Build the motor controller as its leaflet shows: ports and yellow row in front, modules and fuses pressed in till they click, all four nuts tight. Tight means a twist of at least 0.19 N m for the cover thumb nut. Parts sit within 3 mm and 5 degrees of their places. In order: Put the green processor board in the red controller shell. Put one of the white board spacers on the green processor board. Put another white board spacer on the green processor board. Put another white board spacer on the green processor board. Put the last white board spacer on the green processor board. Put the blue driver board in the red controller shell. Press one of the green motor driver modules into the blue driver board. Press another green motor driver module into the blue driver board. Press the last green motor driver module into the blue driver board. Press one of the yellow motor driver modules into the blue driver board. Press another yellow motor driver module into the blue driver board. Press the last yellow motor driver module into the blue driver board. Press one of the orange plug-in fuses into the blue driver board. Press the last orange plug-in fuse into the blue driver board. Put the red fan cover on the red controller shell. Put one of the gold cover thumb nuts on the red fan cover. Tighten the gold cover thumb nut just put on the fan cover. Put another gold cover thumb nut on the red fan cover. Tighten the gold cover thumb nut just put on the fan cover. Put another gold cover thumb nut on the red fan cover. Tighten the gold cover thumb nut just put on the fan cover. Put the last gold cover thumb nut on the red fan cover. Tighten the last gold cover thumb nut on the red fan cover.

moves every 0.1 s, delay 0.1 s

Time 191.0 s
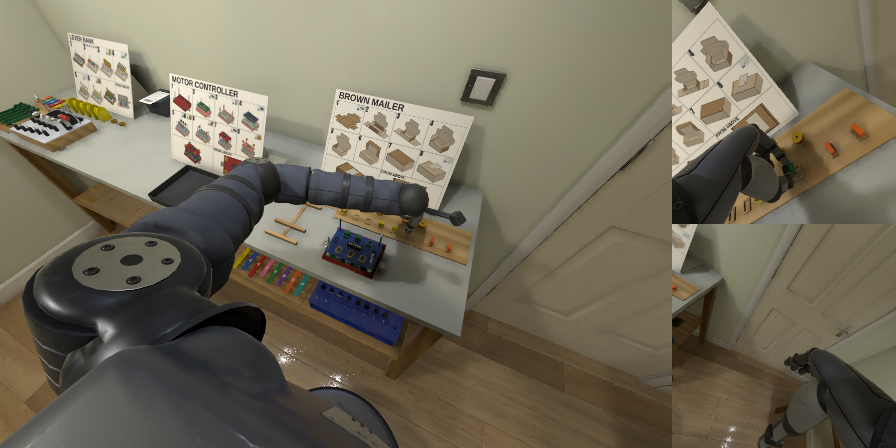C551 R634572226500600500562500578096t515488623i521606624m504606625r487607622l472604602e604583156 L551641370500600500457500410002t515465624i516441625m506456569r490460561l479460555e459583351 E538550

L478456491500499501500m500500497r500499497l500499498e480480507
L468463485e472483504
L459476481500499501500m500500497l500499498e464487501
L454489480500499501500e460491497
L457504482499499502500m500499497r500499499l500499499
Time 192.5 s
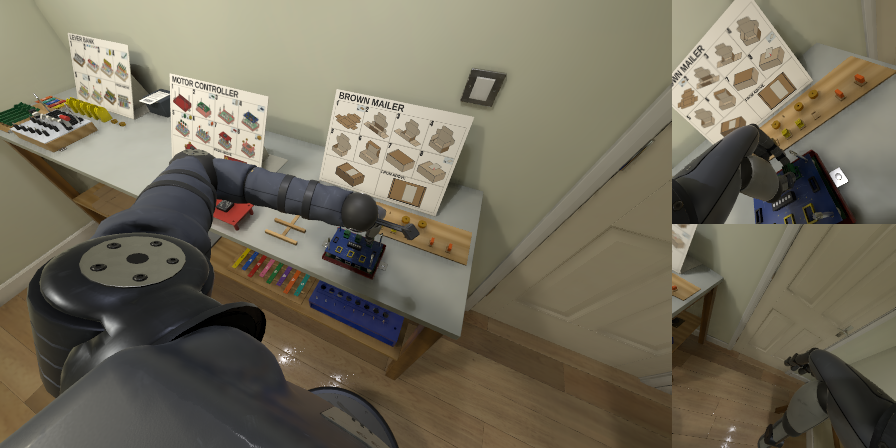C551 R634572226500600500562500578096t515488623i521606624m504606625r487607622l472604602e604583156 L521637357498600500459499409002t515465624i516441625m506455562r490458556l478458551e433578349 E538550

L500501499500498499500
L499502499500497498500
L498503500
L499503500
L500504500
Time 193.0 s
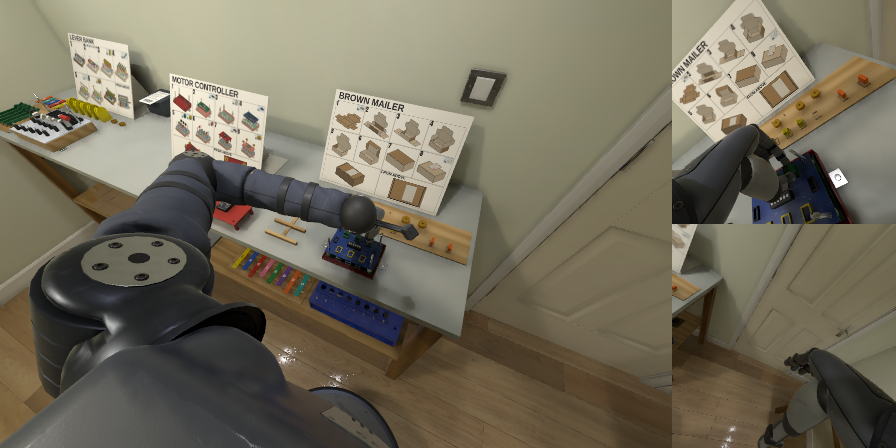C551 R634572226500600500562500578096t515488623i521606624m504606625r487607622l472604602e604583156 L521638357500600499462499408002t515465624i516441625m506455562r490458556l478458551e432578349 E538550

L500505500
L500504500
hold
hold
hold
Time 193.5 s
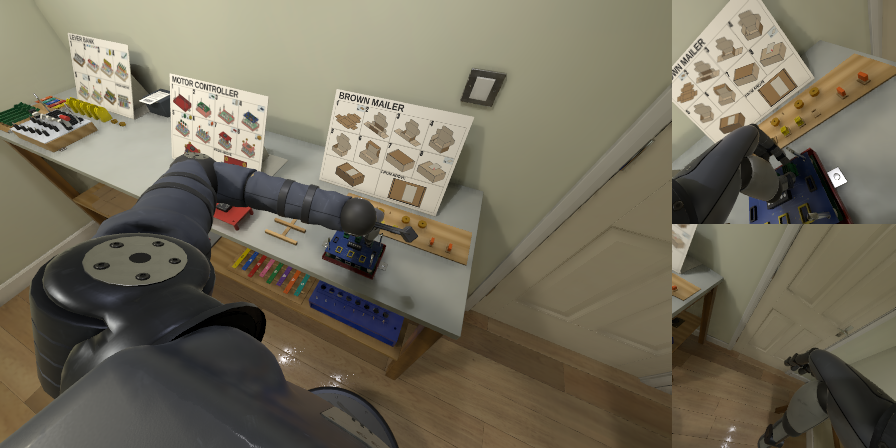C551 R634572226500600500562500578096t515488623i521606624m504606625r487607622l472604602e604583156 L521640357500600499462499408002t515465624i516441625m506455562r490458556l478458551e432579348 E538550

L500501500
L500503500
hold
Lt502490497r499499500
L500499500
L500497500e501495502
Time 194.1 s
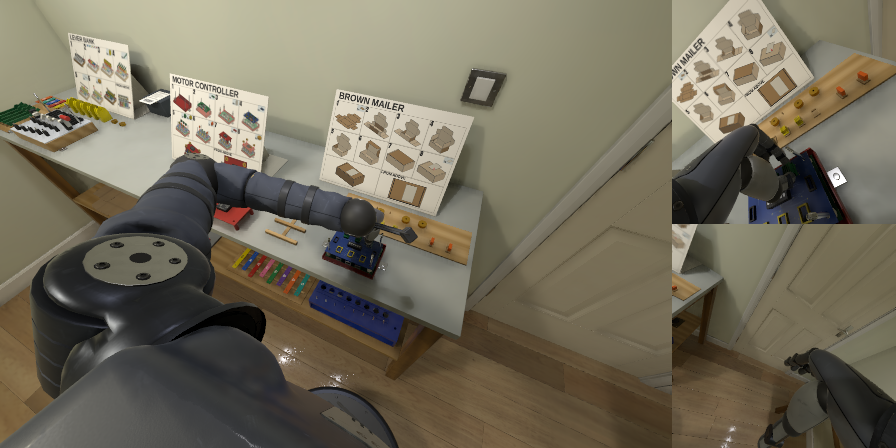C551 R634572226500600500562500578096t515488623i521606624m504606625r487607622l472604602e604583156 L521640357500600500462499408002t515465624i516441625m506455562r490458556l478458551e432579348 E538550

L500497500
hold
hold
L500499500
hold
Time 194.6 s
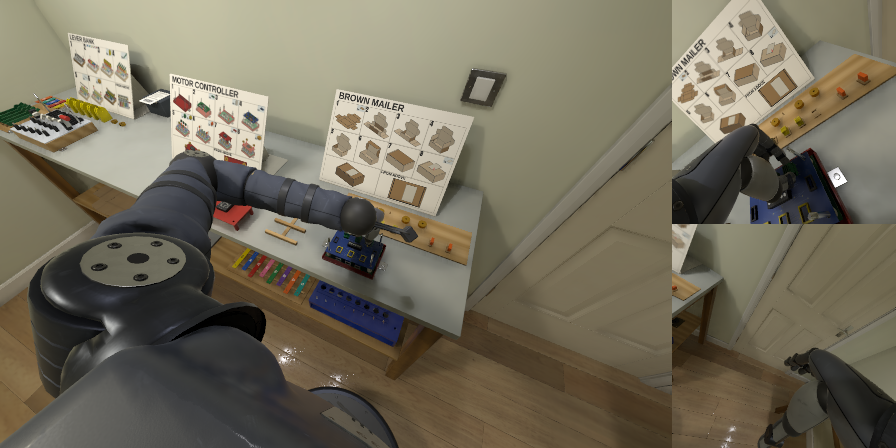C551 R634572226500600500562500578096t515488623i521606624m504606625r487607622l472604602e604583156 L521639357500600499462499408002t515465624i516441625m506455562r489457556l478458551e432578349 E538550

hold
L500500500t501495499i500505499
L500501500t500499500i500501500
L500502500t500502500i500499500
Lt500502500i500498500
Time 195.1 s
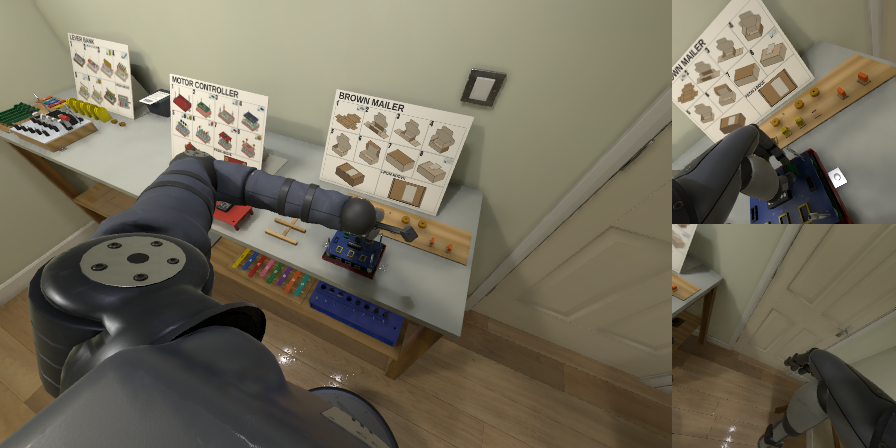C551 R634572226500600500562500578096t515488623i521606624m504606625r487607622l472604602e604583156 L521639357500600499462499408003t515466624i516440625m506455562r489457556l478458551e432578349 E538550

hold
L499498500
L499488500t500501500m500500502r500501501l500501501
L499477503i500499500m500503504r500500503l500500503
L495468512t500502500m500501507r500500504l501502505
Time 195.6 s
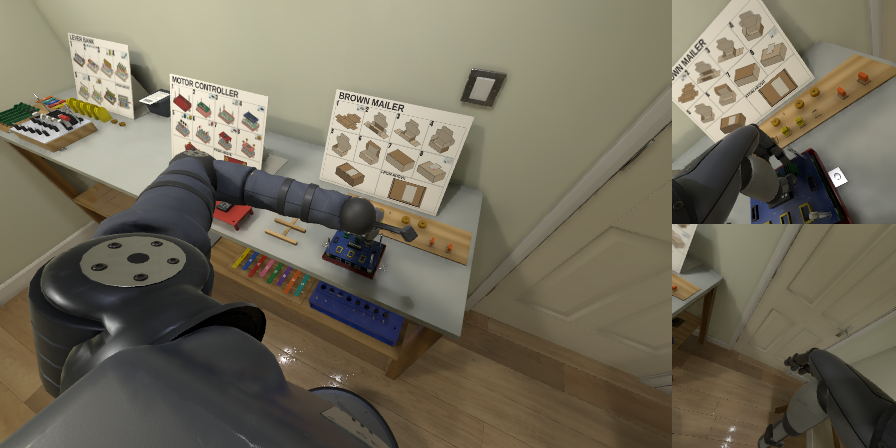C551 R634572226500600500562500578096t515488623i521606624m504606625r487607622l472604602e604583156 L521638357500600499462499408006t515468624i516439625m506455563r489457556l478458551e432578349 E538550

L489466522500501500500i499499500m500501504r500501503l501501503
L483476535500502500500i499499500m500500507r501503504l501502504
L479489544500502500500m500500505r501502504
L477497548500502500500m500500505r500502504l501501503
L477501548r500500502
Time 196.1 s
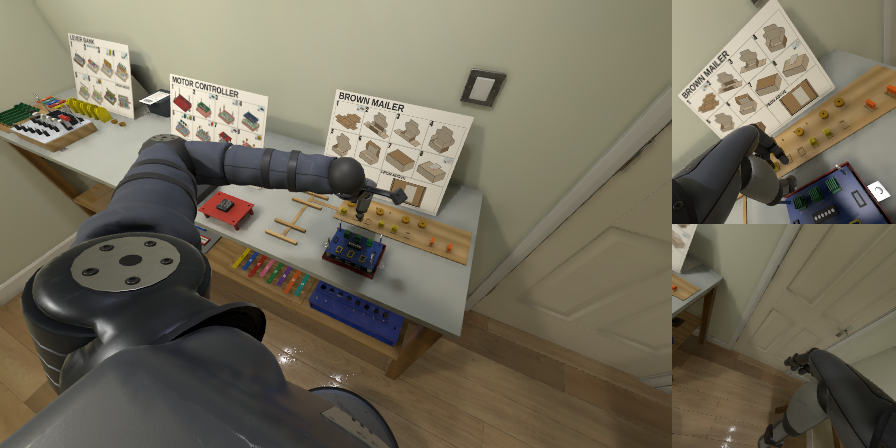C551 R634572226500600500562500578096t515488623i521606624m504606625r487607622l472604602e604583156 L515625371499600500460499408008t515470624i515437625m506457572r490460563l478461557e423569348 E538550

L480509543501502500500r500500502l500500502e489492496
L483518535l500500501
L488524524
L492529514500500499500
L497527507
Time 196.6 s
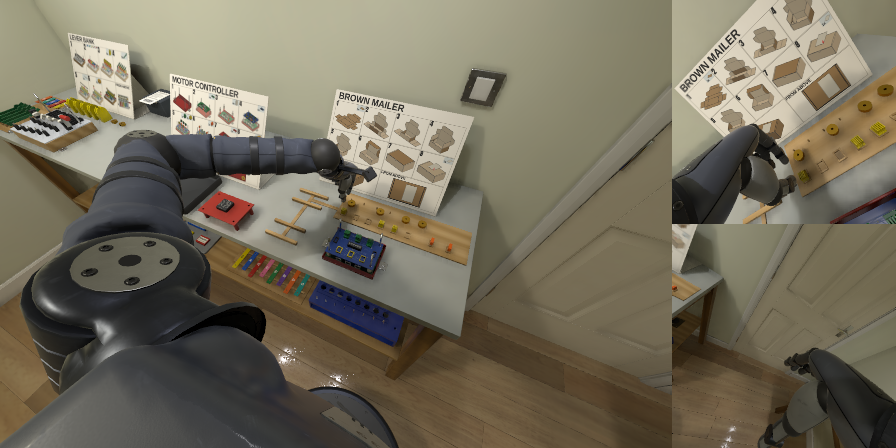C551 R634572226500600500562500578096t515488623i521606624m504606625r487607622l472604602e604583156 L505631391499600500457500410008t515470624i515436625m506457574r490460566l479461560e418567346 E538550

L499522503
L500513500
hold
hold
hold
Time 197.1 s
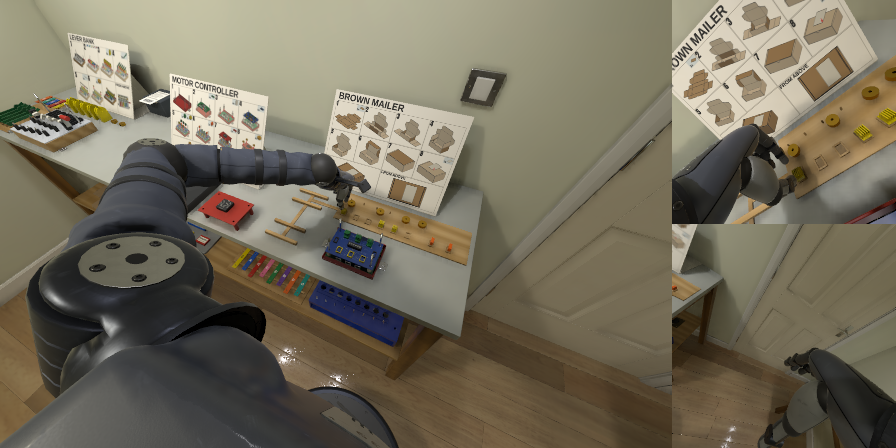C551 R634572226500600500562500578096t515488623i521606624m504606625r487607622l472604602e604583156 L504641393500600500457500410008t515470624i515436625m506457574r490460566l479461560e419570346 E538550

L500507500
L500515500
L500518499
L500515500500501500500
L500509500
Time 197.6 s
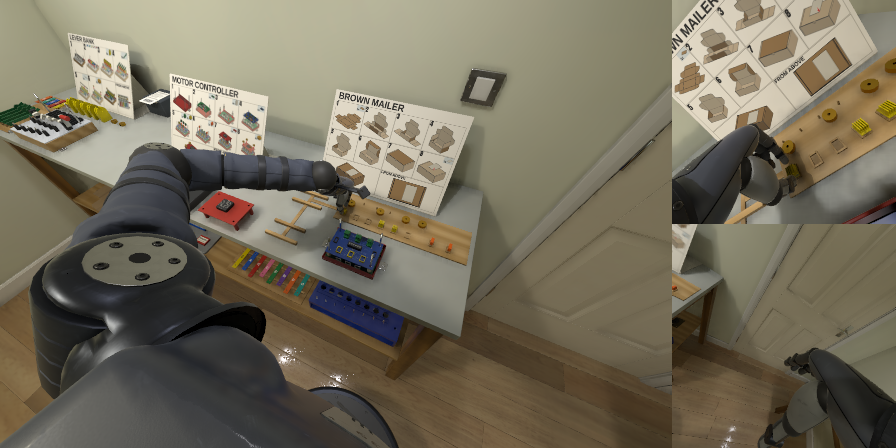C551 R634572226500600500562500578096t515488623i521606624m504606625r487607622l472604602e604583156 L504646393500600500457500410008t515470624i515436625m506457574r490460566l479461560e420572346 E538550

hold
hold
Lt500497500i500504500
Lt500496500i500505500
Li501505500
Lt500496500i501506500
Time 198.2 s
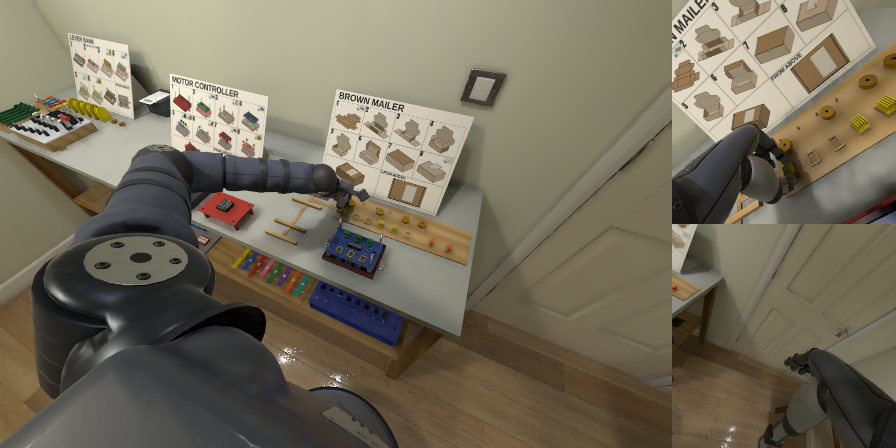C551 R634572226500600500562500578096t515488623i521606624m504606625r487607622l472604602e604583156 L504648393500600500457500410004t515467624i515440626m506457574r490460566l479461560e421573346 E538550

Lt500499500i500503499
Lt501494498i501507497m500500499r500500499l500500499
Lt501490497i501510496m500500497r500500497l501500497
Lt502488496i502510496
Lt501489497m500500497r500500497
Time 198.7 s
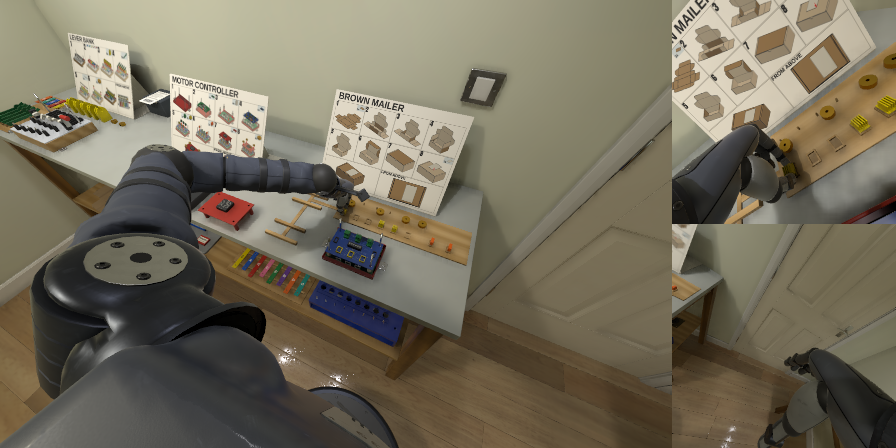C551 R634572226500600500562500578096t515488623i521606624m504606625r487607622l472604602e604583156 L504648393500600500457500410002t515467624i516442625m506457572r490460564l479461558e421573346 E538550

Li502510497m500500497r500500497l501500497
Lm500500497
Lm500500497r500500497
Lm500500497r500500497l500500498
L500498499
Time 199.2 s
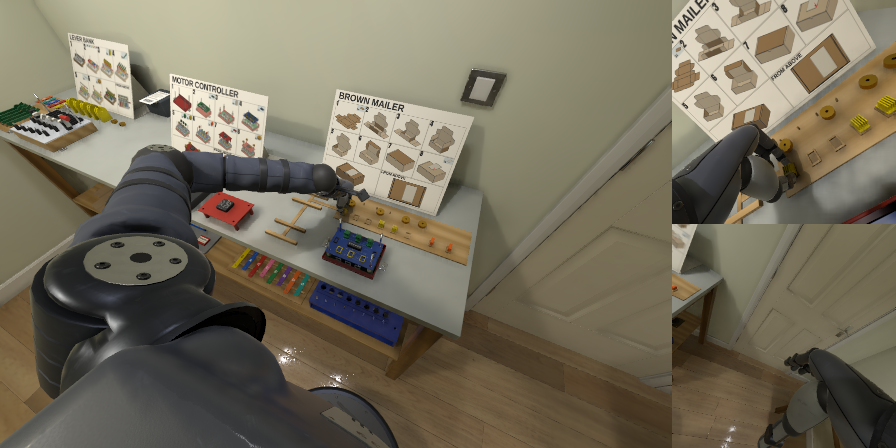C551 R634572226500600500562500578096t515488623i521606624m504606625r487607622l472604602e604583156 L504648393500600500457500410002t515466624i516442625m506456568r491460560l480461554e421573346 E538550

L500489499m500500497r499499498l500499498
L500478498
L499466494
L499458487m500499498r500499499l500499499
L498458477500499501500
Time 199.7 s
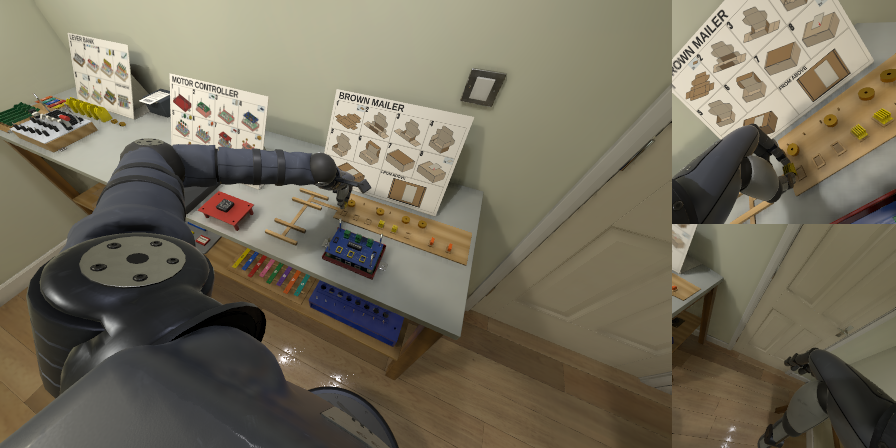C551 R634572226500600500562500578096t515488623i521606624m504606625r487607622l472604602e604583156 L504637391500600500457500410002t515466624i516442625m506456564r490460558l479460552e418570345 E538550

L497464467e487484496
L496474458t502490497r500499499l500499499e488487495
L495484453499499501500e489491495
L495494450
L495502451499499501500r499498499
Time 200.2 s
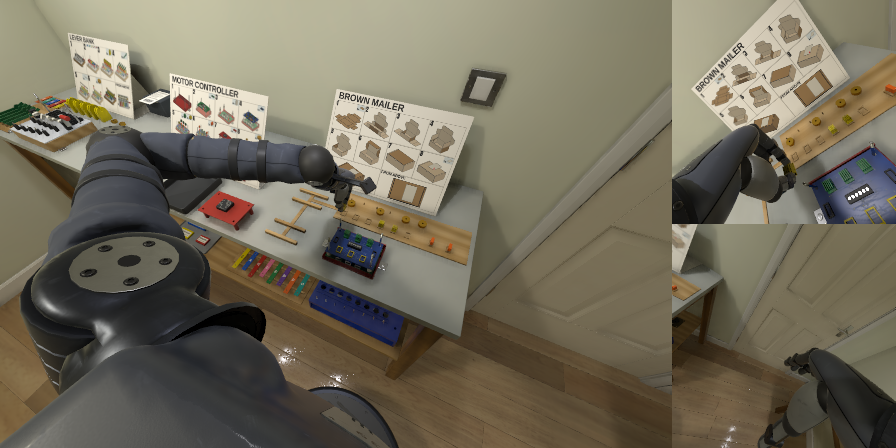C551 R634572226500600500562500578096t515488623i521606624m504606625r487607622l472604602e604583156 L502622371499600500458500409002t516466624i516442625m506455563r490458556l478458551e412563343 E538550

L496512458
L497519467
L499524477500500501500
L499526487
L499524494
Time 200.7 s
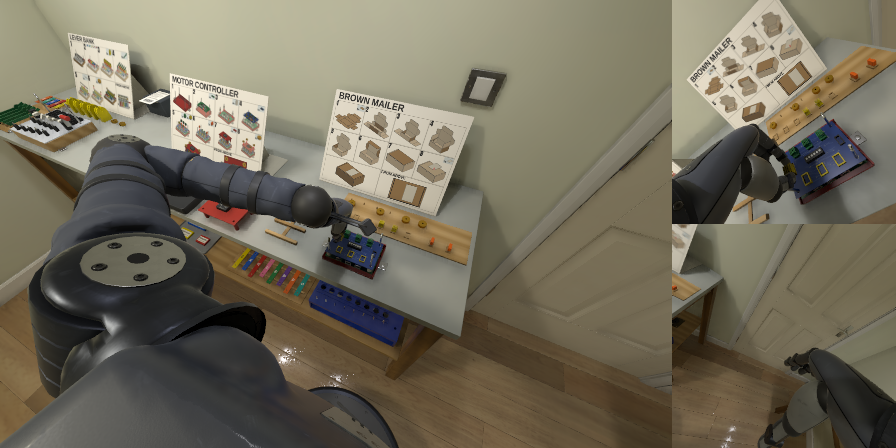C551 R634572226500600500562500578096t515488623i521606624m504606625r487607622l472604602e604583156 L500630353498600500459500409002t516466624i516442625m506455563r490457555l478458551e411566342 E538550

L500519498499500500500
L500511499
hold
hold
hold
L499501501501499499500
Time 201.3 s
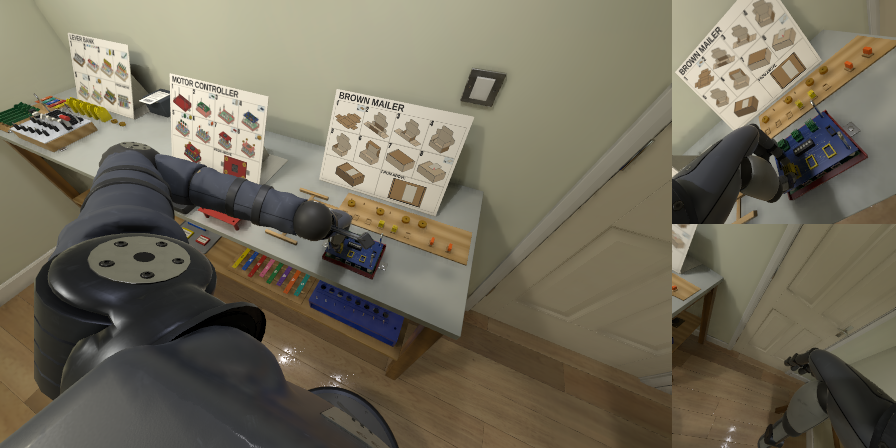C551 R634572226500600500562500578096t515488623i521606624m504606625r487607622l472604602e604583156 L500637352498600500459499409002t516466624i516442625m506455563r490457555l478458551e413570342 E538550

L499502501501499498500
L499503500
L499503500
L500504500
L500505500
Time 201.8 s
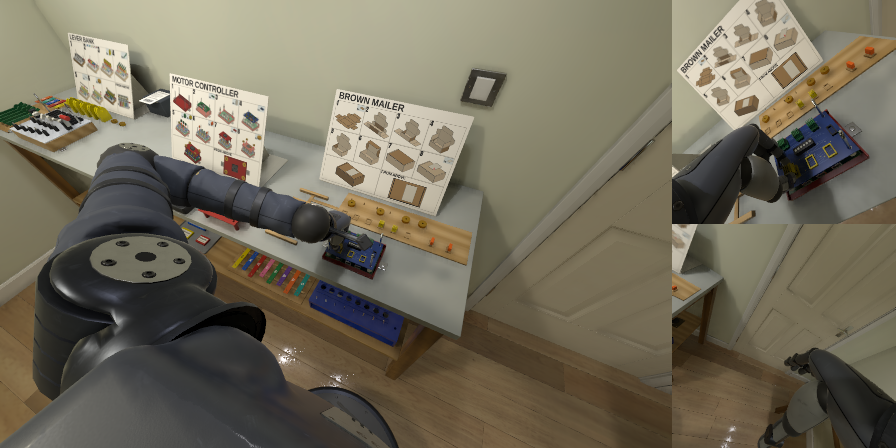C551 R634572226500600500562500578096t515488623i521606624m504606625r487607622l472604602e604583156 L500638352500600500460500409002t516466624i516442625m506455563r490457555l478458551e412570341 E538550

hold
hold
hold
L500502500
L500503500
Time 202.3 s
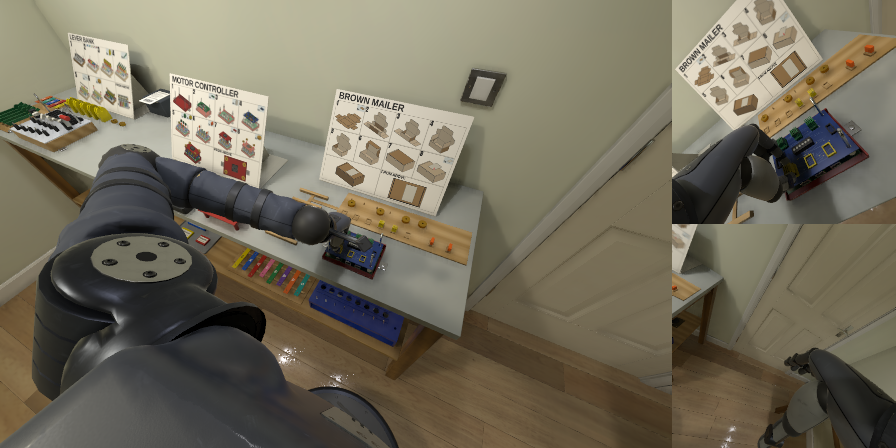C551 R634572226500600500562500578096t515488623i521606624m504606625r487607622l472604602e604583156 L500640352500600500460500409002t516466624i516442625m506455563r490457555l478458551e412570341 E538550

L500503500
hold
L500500500
L500497500
hold
hold
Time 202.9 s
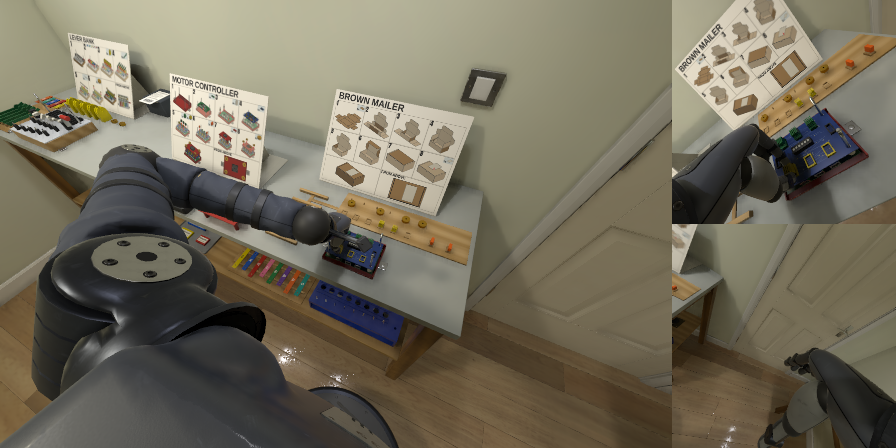C551 R634572226500600500562500578096t515488623i521606624m504606625r487607622l472604602e604583156 L500640352500600500460500409002t516466624i516442625m506455563r490457555l478458551e412570341 E538550

hold
L500500500t501495498i500505498
L500501500t500501500i500501500
Lt500502500i500498500
L499501500t500502500i500497500
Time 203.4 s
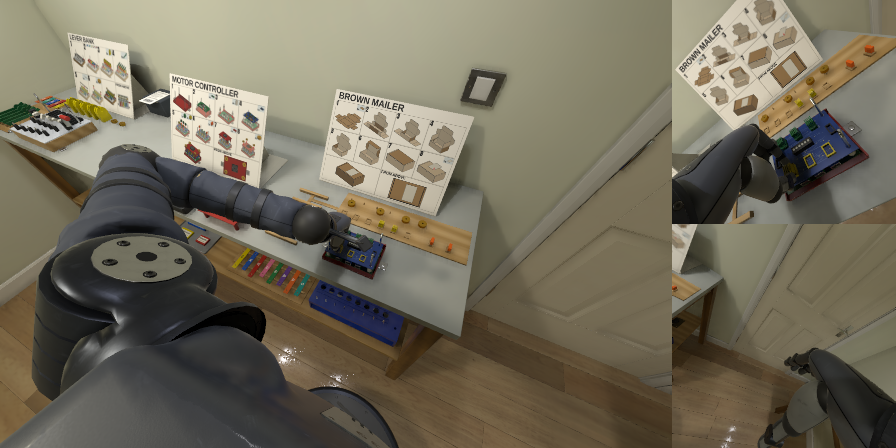C551 R634572226500600500562500578096t515488623i521606624m504606625r487607622l472604602e604583156 L500639352500600500460500409003t515467624i516441625m506455563r490457555l478458551e412570341 E538550

Lt500502500i500497500
L500498500
L501488500i499498500m500501503r500502502l500501502
L503476502i499498500m500503504r500501503l500501503
L511467510m500501507r500502507l501503504
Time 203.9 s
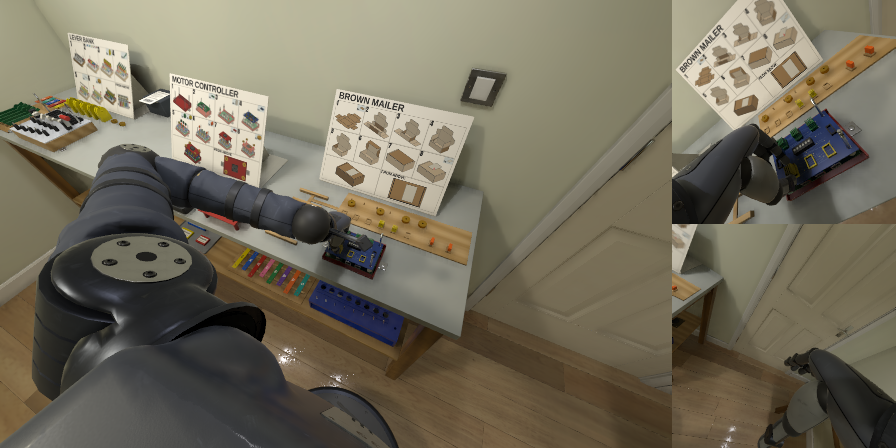C551 R634572226500600500562500578096t515488623i521606624m504606625r487607622l472604602e604583156 L500638352500600500460500409008t515469624i516438626m506455563r490457556l478459551e412570341 E538550

L522465519500501500500m500500504r500500505l501501505
L534477528m500500503r500501503e527498517
L541490534499501500500m500500502r500500502l500500503e536504518
L544498536m500500502r500500502l501501502e539509516
L542501535500501500500m500500502r500500502l500500502e539510513
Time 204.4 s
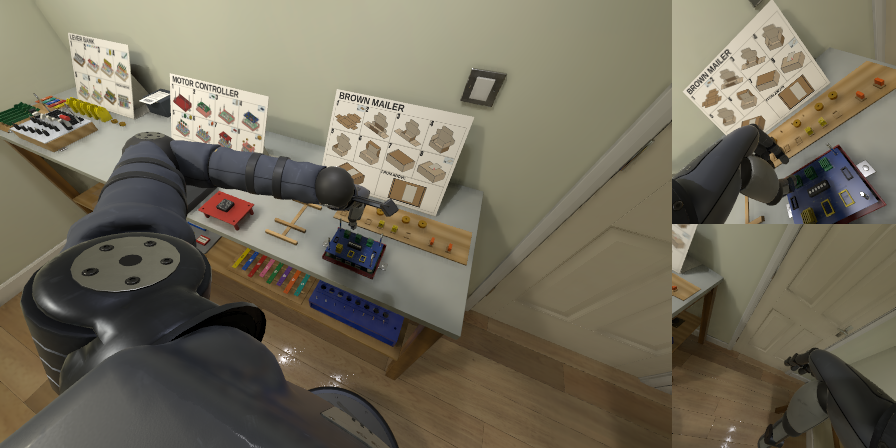C551 R634572226500600500562500578096t515488623i521606624m504606625r487607622l472604602e604583156 L513625363500600500459500409008t515470624i515436626m507457570r490459562l478460557e422568348 E538550

L538508532501502499500m500500502r500500502e536510510
L532517527m500500502l500500501
L521526518r500500501
L511530510m500499502r500501501
L503529504
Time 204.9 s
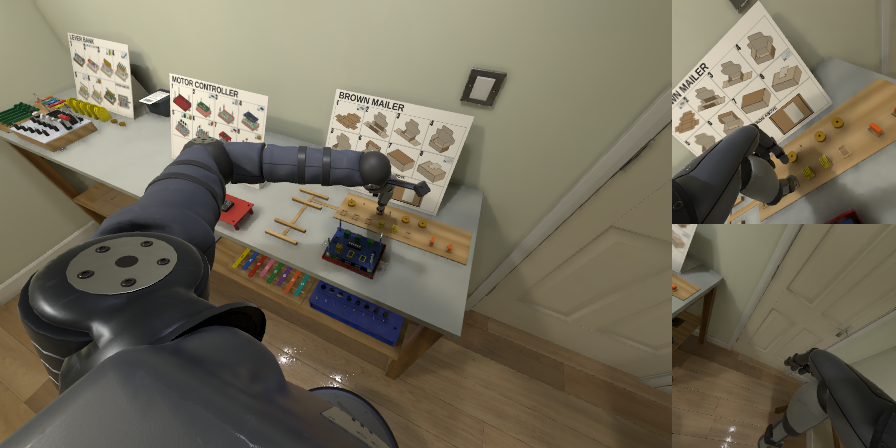C551 R634572226500600500562500578096t515488623i521606624m504606625r487607622l472604602e604583156 L531631378500600500457500410008t515470624i515436626m507457573r490459565l478461559e439574352 E538550

L500523501
L499513499
L499505499
hold
L500500500
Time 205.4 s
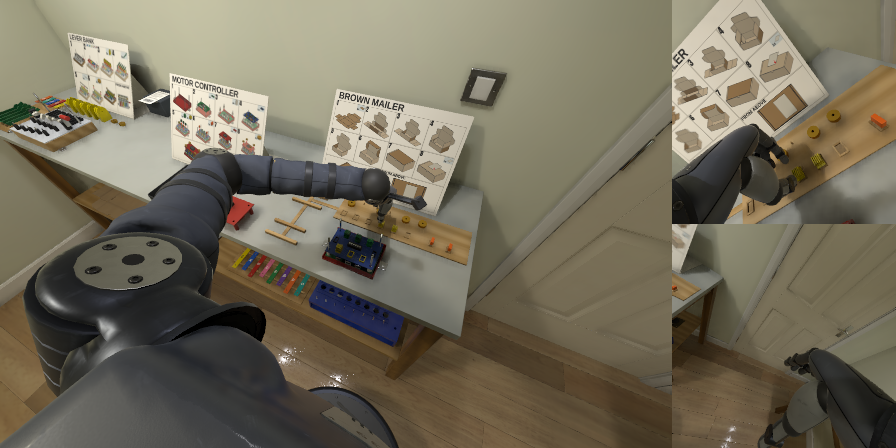C551 R634572226500600500562500578096t515488623i521606624m504606625r487607622l472604602e604583156 L532641379500600500457500410008t515470624i515436626m507456574r490460566l478461559e441579351 E538550

L500501500
L500508500
L500515500
L500517499
L500515499
L500508500
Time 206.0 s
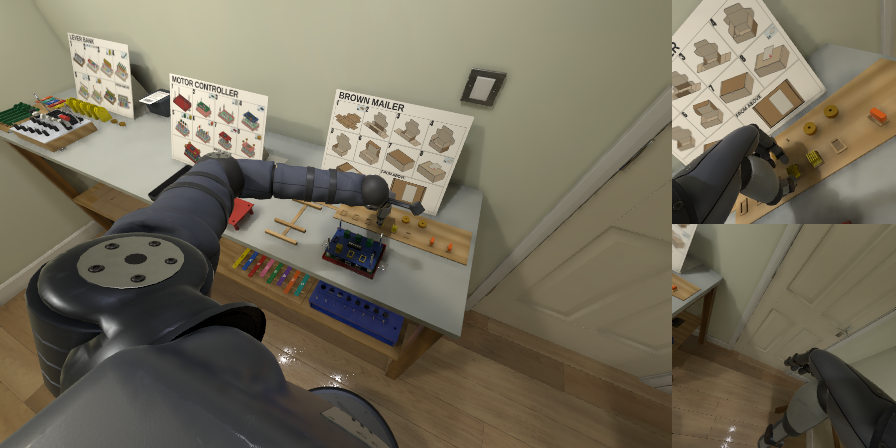C551 R634572226500600500562500578096t515488623i521606624m504606625r487607622l472604602e604583156 L532646379500600500457500410008t515470624i515436626m507456574r490460566l478461559e442581350 E538550

L500503500
Le502495502
hold
hold
Lt500497500i501505500
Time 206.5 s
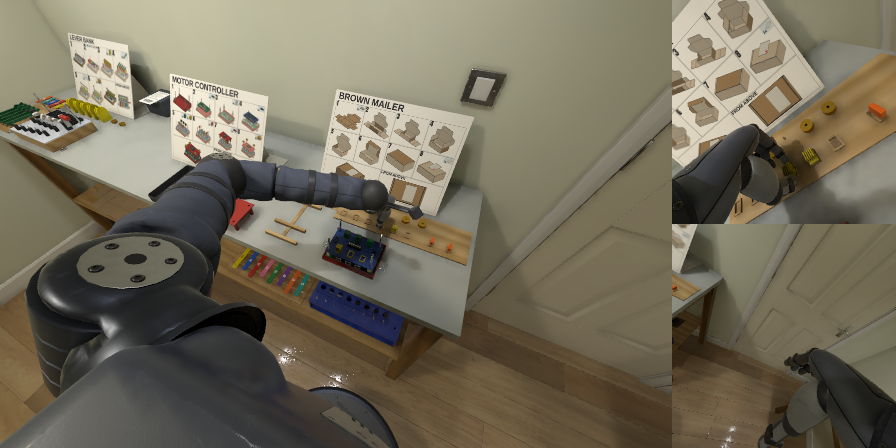C551 R634572226500600500562500578096t515488623i521606624m504606625r487607622l472604602e604583156 L533648379500600500457500410008t515470624i515436626m507456574r490460566l478461559e443581350 E538550

Lt500496500i501506500
Li501506500
Lt499496500i500506500
Lt500498499i500504498
Lt501493498i501508497m500500498r500500498l501499498
